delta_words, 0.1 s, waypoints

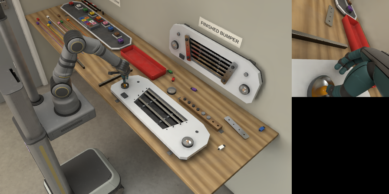R -131 1081 1247, 0 100 -2, 11 2 99, 33, tips 13 16 103, 20 62 105, 5 62 106. Base. Camera 1162, 0 70 71, 100 0 0

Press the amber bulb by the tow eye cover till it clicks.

R left 1 down 15 tipaway 1 close 1t500501501i500500500m500501499 B500500500
